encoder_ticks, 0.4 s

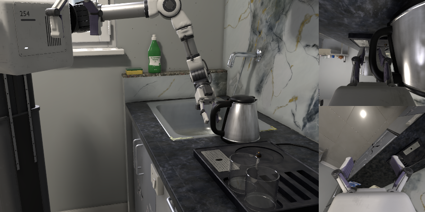R joints 151 0 93 0 -58 0, 564 -247 438, 0 0 -100, 0 100 0, 96. L joints 103 30 83 -94 42 25, 641 348 98, 52 -56 -65, 73 69 -1, 38. Torso joints 790. Camera 1056 -725 470, -50 82 -27, 85 52 -1
3771,2048,3109,2047,1388,2048,96,3222,2385,2992,975,2522,2334,38,790

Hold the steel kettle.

3770,2048,3109,2047,1388,2048,96,3213,2379,2986,992,2529,2323,38,790
